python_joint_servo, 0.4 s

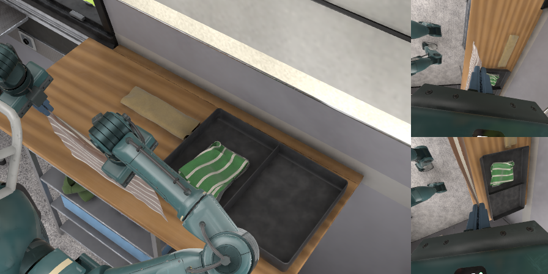R joints 117 46 -76 126 107 -102 -6, 347 -150 322, 32 1 -95, 95 -1 32, 2. L joints 124 46 -83 126 109 -98 -8, 345 148 325, 33 0 -94, 94 0 33, 2. Torso joints 379. Base. Camera -127 -669 1290, 50 38 -78, 60 -80 0
right.servo_j([2.046, 0.801, -1.320, 2.205, 1.870, -1.786, -0.110])
right.gripper.move(0.002)
left.servo_j([2.169, 0.808, -1.442, 2.207, 1.909, -1.710, -0.139])
left.gripper.move(0.002)
torso.move(0.379)
base.move(0.000, 0.000, 0.000)

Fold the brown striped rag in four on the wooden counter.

right.servo_j([2.029, 0.787, -1.345, 2.145, 2.011, -1.811, -0.123])
right.gripper.move(0.000)
left.servo_j([2.131, 0.790, -1.446, 2.142, 2.047, -1.752, -0.161])
left.gripper.move(0.000)
